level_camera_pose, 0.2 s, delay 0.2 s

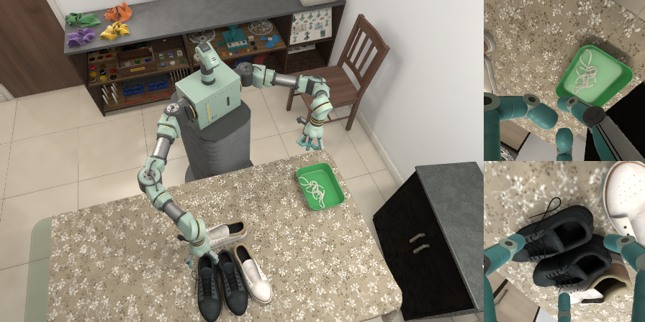R -192 1377 348, 3 98 -20, 79 10 61, 106, tips 0 -61 147, 53 31 147, -53 30 147. L 303 1253 836, -12 95 -28, 27 30 92, 8, tips 0 -2 147, 15 -9 110, -15 -8 111. Base. Camera 1564, -1 85 52, 100 1 0
R452844337503598480579510561106t500500500i500500500m500500500 L576813459488595472527530592008t500500500i500500500m500500500 B500500500

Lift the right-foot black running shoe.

R452849337503598480579510560106m500500499 L576813459488595473527530592009t500502500i501500499m499499497
